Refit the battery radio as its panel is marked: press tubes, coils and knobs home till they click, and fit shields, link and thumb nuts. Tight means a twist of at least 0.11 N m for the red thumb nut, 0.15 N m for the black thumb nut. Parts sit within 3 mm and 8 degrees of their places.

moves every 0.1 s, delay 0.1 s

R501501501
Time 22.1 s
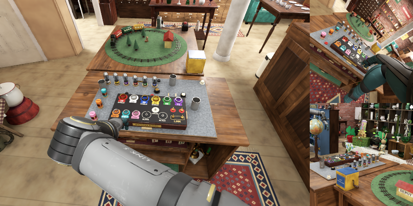C547 R470604305500600500525500597080t513490603i518589604m503590605e534552239 E515547

B501502500
B504508502
B508516504
B512525506
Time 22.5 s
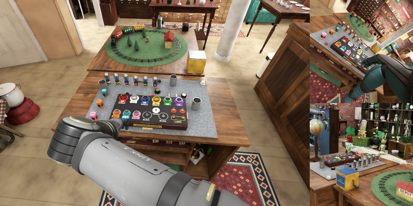C547 R470604305500600500525500597080t513490603i518589604m503590605e533552240 E515547

B515533507
B519540509
B522546511
B524552512
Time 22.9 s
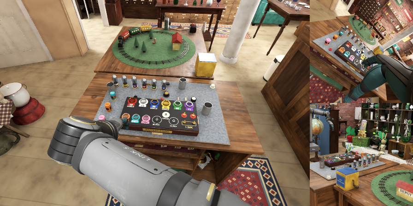C547 R470604305500600500525500597080t513490603i518589604m503590605e533552240 E515547

B526557513
B529561514
B530564514
B531566515
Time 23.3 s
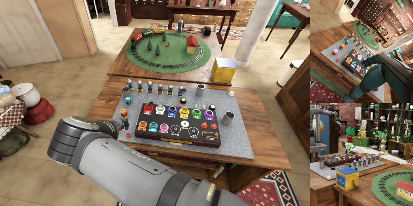C547 R470604305500600500525500597080t513490603i518589604m503590605e533552240 E515547

B531566515
R501501500 B531566515
B530564514
B529562514
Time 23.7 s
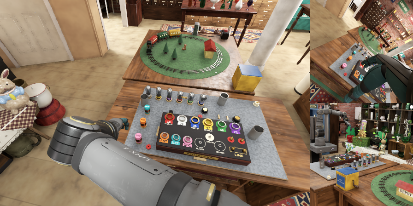C547 R470604305500600500525500597080t513490603i518589604m503590605e534552239 E515547

B527558514
B525554513
B522548511
B520542509
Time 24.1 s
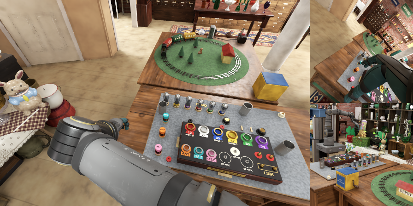C547 R470604305500600500525500597080t513490603i518589604m503590605e534552239 E515547

B517535508
B513527506
B509519504
B505511502
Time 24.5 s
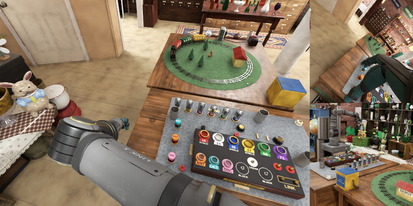C547 R470604305500600500525500597080t513490603i518589604m503590605e534552239 E515547

hold
hold
hold
hold
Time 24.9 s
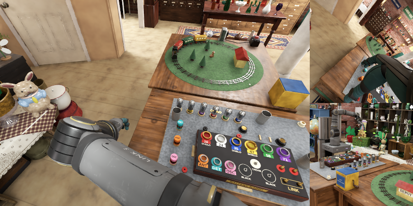C547 R470604305500600500525500597080t513490603i518589604m503590605e534552239 E515547

hold
E493503
E471512
E442524
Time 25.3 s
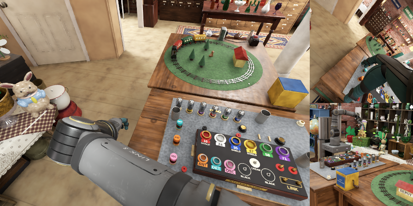C548 R468603305500600500522500597080t513490603i518589604m503590605e533552241 E513547

E419533
E416534
E436526
hold
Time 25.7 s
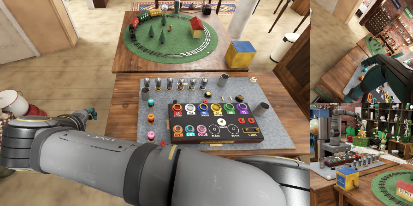C555 R445601293500600500491500600080t513490603i518589604m503590605e528549253 E495555

hold
hold
hold
hold
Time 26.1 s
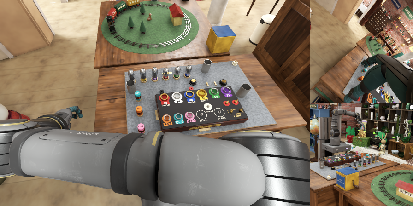C556 R442600290500600500485500599080t513490603i518589604m503590605e526548254 E491556

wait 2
R500501502499500500500
R499499505497499501500
R497497512492497502500
R494494520487495503500
R491492531482493505500
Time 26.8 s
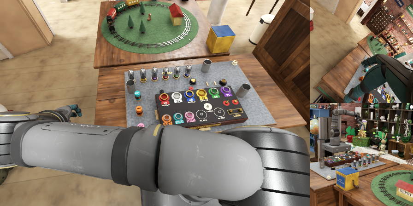C556 R441599292499600493483507598080t513490603i518589604m503590605e526548257 E491556

R489491543479492507500
R488492557478490510500
R489495571478489513500e491504551
R492502586480489515500e489508555
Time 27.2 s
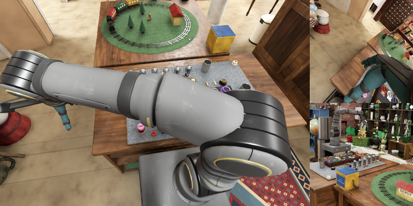C556 R436596308492595469471528592080t513490603i518589604m503590605e524548271 E491556

R497511599485489516500e485513556
R504523610491491516500e483519557
R513534617499493515500e481524555
R522545619506494512500e480529552
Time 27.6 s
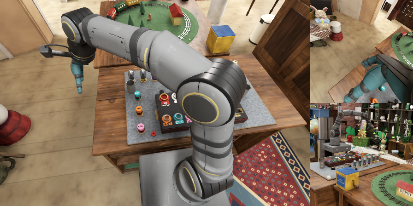C556 R436601341480586454455534583080t513490603i518589604m503590605e519553290 E491556

R531552617513495507500e479532548
R537555610518494502500e479535543
R542554600522494497500e479535536
R543550588524493493500e480535530
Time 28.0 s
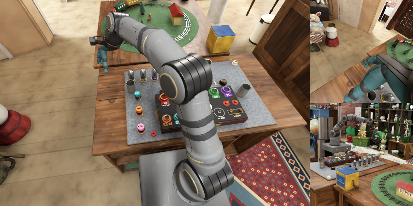C556 R446618377478592466448518584080t513490603i518589604m503590605e512565305 E491556

R540543574524492490500e482532523
R535535561523492488500e484529518
R529526548520492487500e487524513
R522519536517493489500e490518509
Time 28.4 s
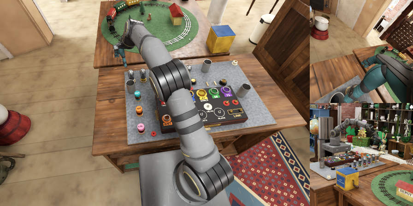C556 R458630400492599489442504581080t513490603i518589604m503590605e506575312 E491556

R515512524512494492500e493512505
R509507513507497495500
hold
hold
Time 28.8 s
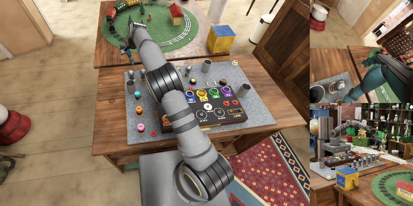C556 R462633407500600500438500579080t513490603i518589604m503590605e504579314 E491556

R501501500
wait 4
R502501500
hold
hold
hold
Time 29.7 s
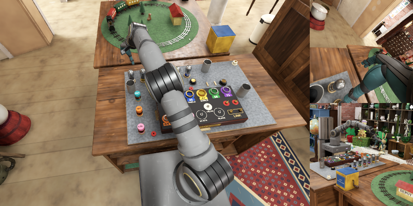C556 R463633407500600500438500579080t513490603i518589604m503590605e504578314 E491556

hold
R500518499t500505501i500495501m500494500
R500535499t500511501i500489501m500489500
R501546500500499500500t500511501i500488501m500488500
R501543500t500512500i500489500m500488500
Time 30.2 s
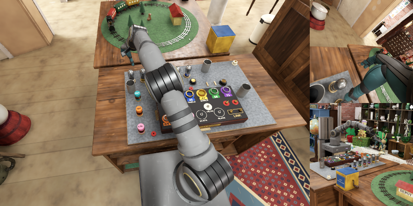C556 R462639407500600500438500579071t513497605i518581606m503582605e504580315 E491556

R501530500t500511500i500490500m500489500
R501516500t500514500i500492500m500495500
Rt500501500i500500499
Rt500503500i500498500m500498500
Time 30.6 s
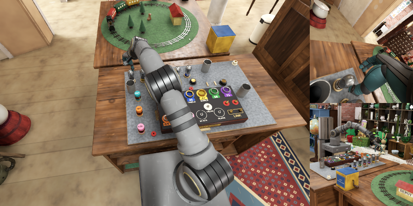C556 R463649407500600500438500578046t513511605i518569606m504571605e504582316 E491556

Rt501521496i500485498m500490499
Rt500500499i500498500m500498500
R501507500t500495500
R501518500500501500500
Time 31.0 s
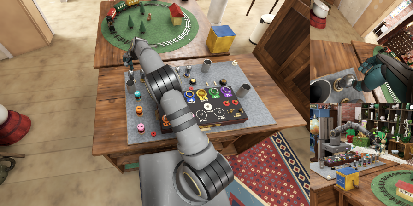C556 R463649407500600500438500578034t513518604i518563605m504566605e504582316 E491556

R501530500
R501537500
R501537500t500505500i500495500m500495500
R501531500
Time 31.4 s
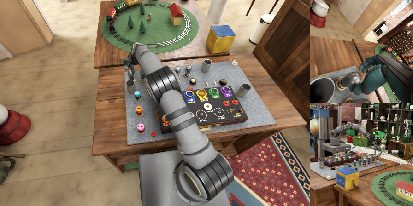C556 R463658407500600500438500579045t513510604i518568605m503569605e504586318 E491556

R501522500t500505500i500495500m500495500
Rt500504500i500495500m500495500
Rt500504500i500495500m500495500
Rt500504500i500495500m500495500
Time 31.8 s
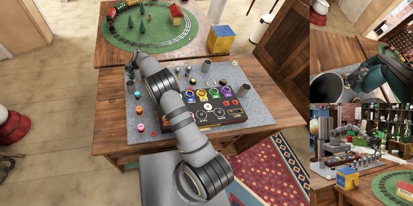C556 R463665407500600500438500579032t513516604i518561605m504562605e504589319 E491556

Rt500504500i500498500m500495500
Rt500499500i500501500m500497500
R501499500t500505499i500497499m500499499
R501487500t500510498i500494499m500498499
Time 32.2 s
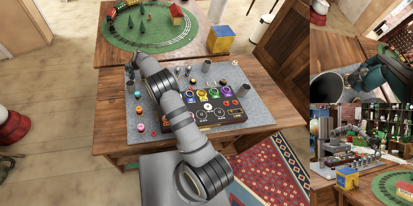C556 R463665407500600500438500579030t513517605i518559605m503559606e504589319 E491556

R501471500
R501453499m500497499
R503443498t501509498i499494499m500496499
R509438495
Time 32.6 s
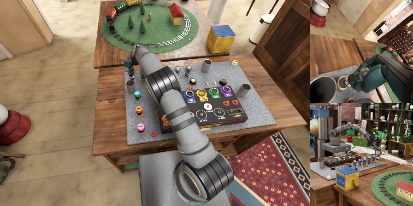C556 R463652407500600500438500579028t512518604i518559605m503559605e504583317 E491556

R517440491
R530450483t501511498i500493498e514459475
R542463476t501512498i500492498m500496499e519456471
R551480471e525457469
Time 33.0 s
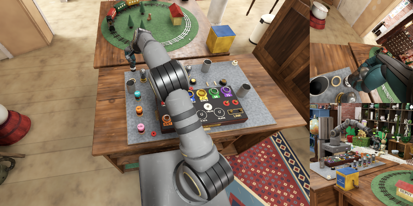C556 R471635402500600500438500579027t513518604i518558605m503559605e508571310 E491556

R556493468e529462471
R558505467e530469473
R558512467e529474475
R558517467e528479478
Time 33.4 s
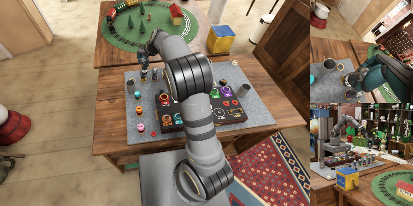C556 R489634392500600500438500579027t513519604i518558605m503559605e518559301 E491556

R557519467500500500500e526482479
R557520467
R557520467
R557520468
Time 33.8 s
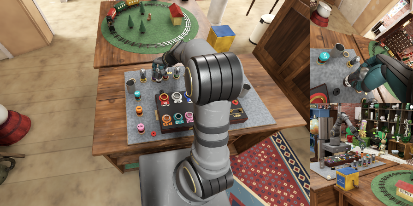C556 R507639381500600501438499579027t513519604i518558605m503559605e526554295 E491556

R555519469499499500500
R550518472
R541515476
R528510484
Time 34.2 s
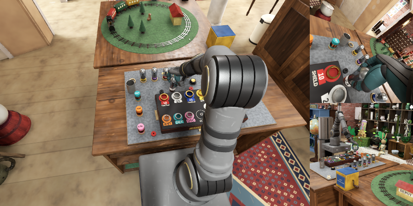C556 R524645371499600500438499578027t513519604i518558605m503559605e532552291 E491556

hold
hold
hold
hold
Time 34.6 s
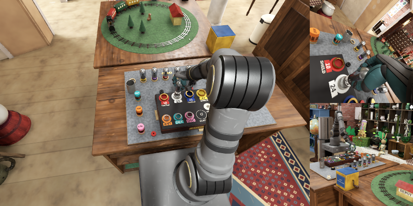C556 R527646369500600500438500578027t513519604i518558605m503559605e533552291 E491556

hold
hold
R500502501
hold
R500502501
R500502501
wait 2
R500504500
R500508499501500500500
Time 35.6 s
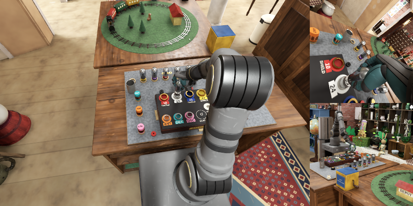C556 R527646370500600500438500578027t513519604i518558605m503559605e533552291 E491556

R500512499
R500515499
R500515500
R500514500
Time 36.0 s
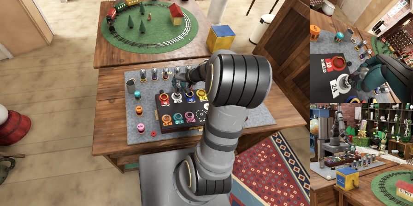C556 R527650369500600501438499578027t513519604i518558605m503559605e533553293 E491556

R501511500
hold
hold
R500503500
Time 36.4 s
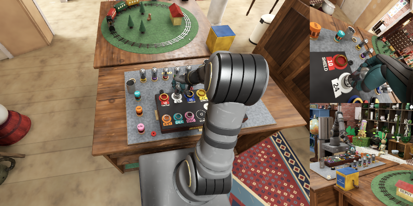C556 R527652369500600501438499578028t513518605i518558605m503559605e533554295 E491556

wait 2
R500502500t500506499i500496499m500498499
Rt501500500i500500501m500499500
R500501500t500499500i500501500m500501500
Rt500499500i500502500m500502500
R500500500t500498500i500502499m500503500
Rt500497500i500503500m500503500
R501498501t500493500i500508500m500508500
R501495501
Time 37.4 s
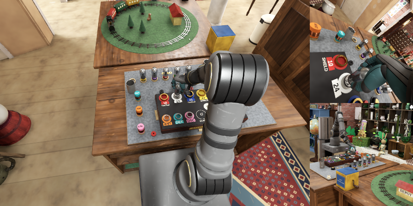C556 R527652369500600501438499578034t513515605i518562605m503562605e533554294 E491556

R501480501t500496500
R500463501
R497447502
R492442507
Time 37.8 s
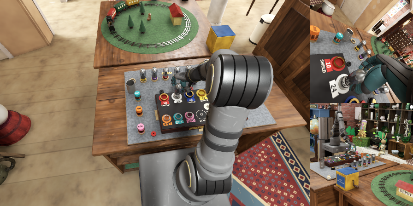C556 R527644369500600501438499578045t513510605i518568605m503569605e533551288 E491556

R479454518
R466472530
R456495538
R451511542
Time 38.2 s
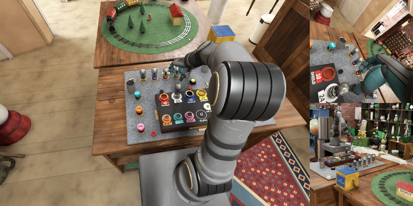C556 R520630376500600501438499578045t513510605i518568605m503569605e530551288 E491556

R450522542
R450527542500500500500
R451529542
R451529542
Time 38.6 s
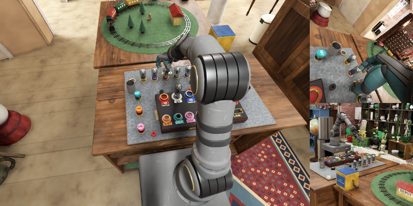C556 R504635389500600500438500578046t513510605i518568605m503569605e524558301 E491556

R451529541
R452528540e471541534
R457526536
R463523531
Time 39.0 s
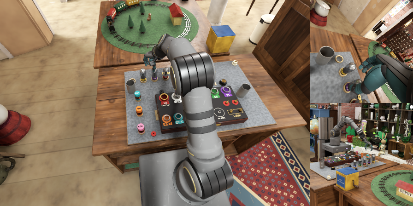C556 R488644403500600500438500578046t513510605i518568605m503569605e515571313 E491556

R476516521
R488509511
hold
hold
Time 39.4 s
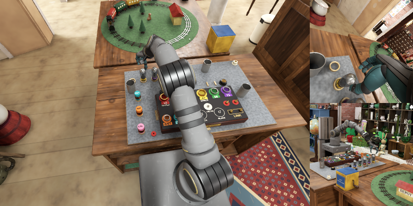C556 R480648409500600500438500578046t513510605i518568605m503569605e512578317 E491556

hold
hold
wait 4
R502512499499501500500
R502524499
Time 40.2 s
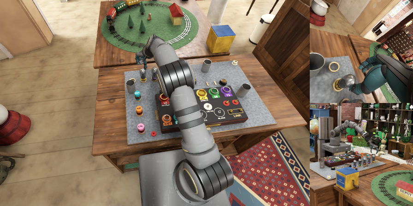C556 R480649409500600500438500578046t513510605i518568605m503569605e512578317 E491556

R502536499
R501539500t500504500i500497500m501497500
R501534500t500506500i500495500m501495500
R500527500t500506500i500495500m500495500
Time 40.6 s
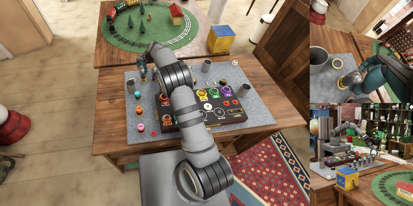C556 R480659409500600499438501579043t513512605i518567605m503567605e512583320 E491556

R501517500t500505500i500495500m500495500
Rt500504500i500495500m500495500
Rt500504500i500495500m500495500
Rt500504500i500495500m500495500
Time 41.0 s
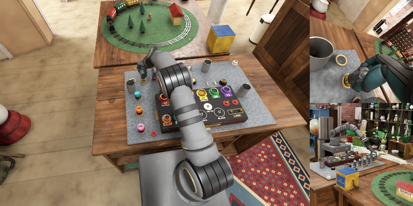C556 R480664409500600500438500579031t513517605i518561605m504561605e512585321 E491556

Rt500501500i500499500m500499500
Rt500505499i500497499m500499499
R501493500t501510498i499494499m500498499
R501479500t501513497i499492498m500496498
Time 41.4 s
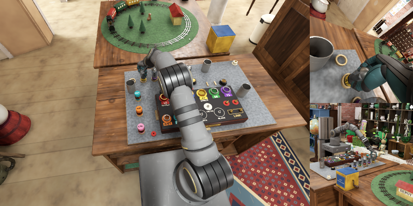C556 R480664409500600500438500579029t513518605i518559605m503560605e512584321 E491556

R501461500
R501446500t501513497i500491498m500494499
R505438498m500495499
R513436494
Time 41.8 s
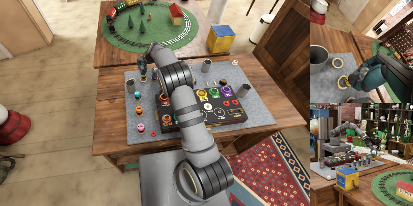C556 R480652409500600500438500579027t513519605i518559605m503559605e513578317 E491556

R527444488
R541456483
R552471478e521466475
R559485475e523470476
